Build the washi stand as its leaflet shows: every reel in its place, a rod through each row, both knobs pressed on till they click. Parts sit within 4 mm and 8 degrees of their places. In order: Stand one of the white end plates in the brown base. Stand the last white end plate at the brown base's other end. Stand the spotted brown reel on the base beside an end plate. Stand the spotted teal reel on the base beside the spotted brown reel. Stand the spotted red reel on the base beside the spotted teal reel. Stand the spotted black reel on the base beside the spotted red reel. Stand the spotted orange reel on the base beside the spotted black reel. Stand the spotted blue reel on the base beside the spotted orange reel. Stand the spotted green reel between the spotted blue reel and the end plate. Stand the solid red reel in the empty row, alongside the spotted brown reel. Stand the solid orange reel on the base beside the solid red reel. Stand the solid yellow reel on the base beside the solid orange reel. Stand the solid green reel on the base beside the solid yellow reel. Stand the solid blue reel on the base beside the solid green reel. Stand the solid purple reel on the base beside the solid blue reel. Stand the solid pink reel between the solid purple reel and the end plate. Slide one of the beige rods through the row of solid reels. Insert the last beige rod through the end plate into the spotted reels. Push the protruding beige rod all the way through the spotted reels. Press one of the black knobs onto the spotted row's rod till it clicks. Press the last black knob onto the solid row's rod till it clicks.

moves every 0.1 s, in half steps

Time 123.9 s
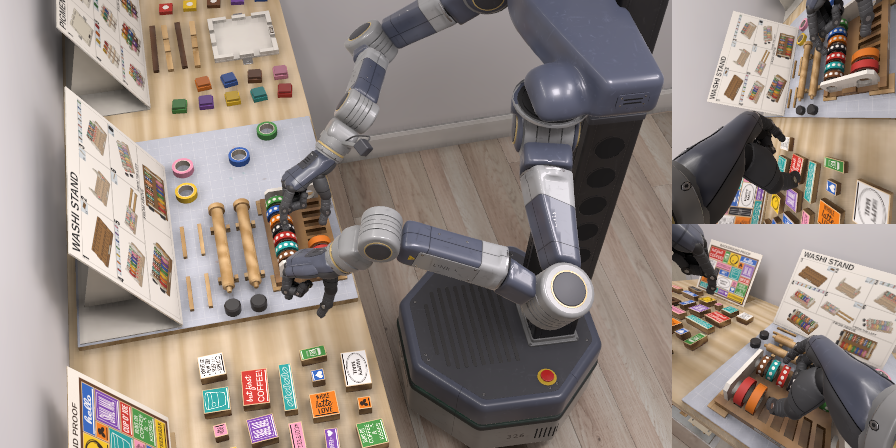C550 R475843543496591459409480465041t515509624i515584626m507544569r490540561l478540555e510822650 L479828483481594472583500445034t515487624i515420626m506456574r490460566l479461560e582801466

R406478551548474536500m500499505r500500502e450418515
R401490557548474536500r500500502l501500504e463426518
R398496560548476536500r500500502l500500502e471432515
R396498558548476536500r500500502e477440509
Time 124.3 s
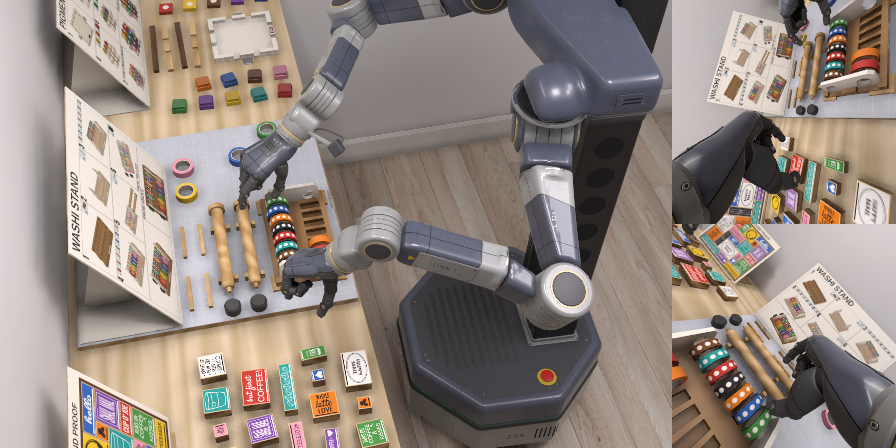C550 R452841556474596492425475439041t515508624i515585626m507543574r490540564l479539559e501805654 L479828483481594472583500445034t515487624i515420626m506456574r490460566l479461560e582801466

R396502558548476536500r500500502e482448506
R398506560548476536500e486456501
R406518556548476536500e491470495
R416534551548476536500e495486488
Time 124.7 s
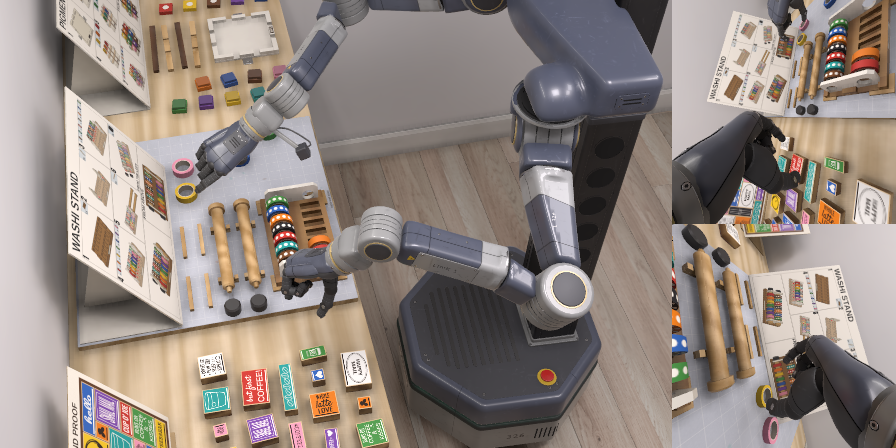C550 R428843570448583519444484419041t515508624i515585626m507543574r490540566l479539559e498795654 L479828483481594472583500445034t515487624i515420626m506456574r490460566l479461560e582801466

R432554542546476535500e499504483
R448564532540478530500
R471558518527484521500
R489540509512492510500
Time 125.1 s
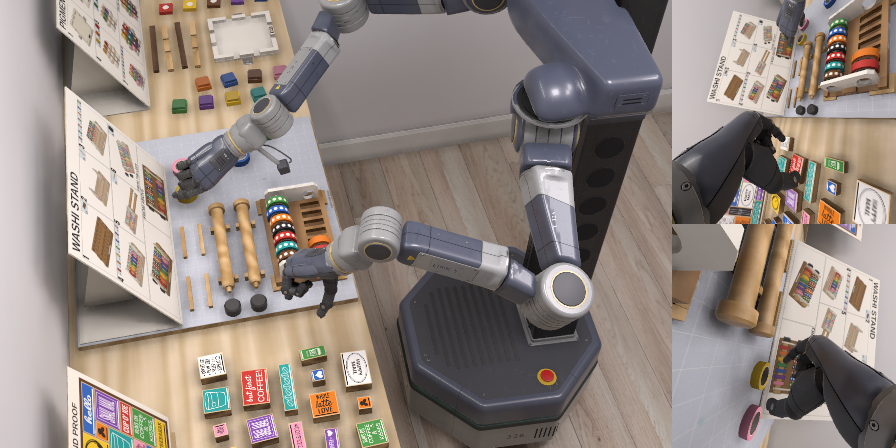C550 R414854577428562531460499409041t515508624i515585626m507543574r490540566l479539559e498798651 L479828483481594472583500445034t515487624i515420626m506456574r490460566l479461560e582801466

R502522504505498504500
hold
hold
hold
hold
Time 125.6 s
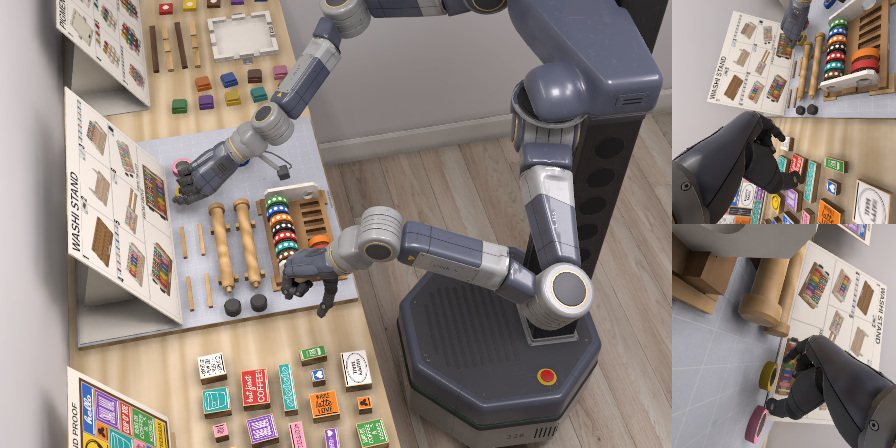C550 R414857577427560532460500408041t515508624i515585626m507543574r490540566l479539559e498800650 L480828483481594472583500445034t515487624i515420626m506456574r490460566l479461560e582801466

R500508503t500505500i500495500
R500518503499500502500
R502522501t500505500i500495500
R502518501t500504500i500495500
